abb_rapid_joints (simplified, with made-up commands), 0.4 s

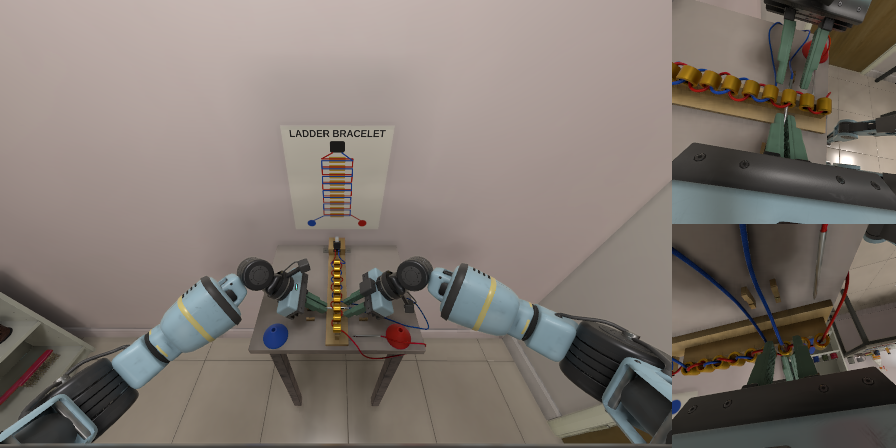R joints 64 34 -71 92 89 -52 132, 456 -35 58, 0 70 -71, -100 0 1, 26. L joints 50 27 -49 91 77 -66 -52, 459 39 56, 0 -71 -70, -100 0 0, 3. Torso joints 488. Base. Head 0 40. Camera 137 0 620, 77 0 -64, 0 -100 0
T_ROB_R: MoveAbsJ [63.8,33.5,-70.8,91.8,88.9,-51.9,131.7], v10, fine, tool0;
T_ROB_R: g_MoveTo 25.5;
T_ROB_L: MoveAbsJ [49.6,26.8,-48.7,91.1,77.2,-66.5,-52.5], v10, fine, tool0;
T_ROB_L: g_MoveTo 3.4;
Set_torso [487.7];
Set_base [0.0,0.0,0.0];
Set_head [0.0,40.1];

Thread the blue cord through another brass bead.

T_ROB_R: MoveAbsJ [64.1,34.1,-70.4,92.5,89.3,-52.5,131.9], v20, fine, tool0;
T_ROB_L: MoveAbsJ [49.1,28.0,-48.1,91.7,78.1,-66.7,-53.2], v30, fine, tool0;
T_ROB_L: g_MoveTo 0.4;
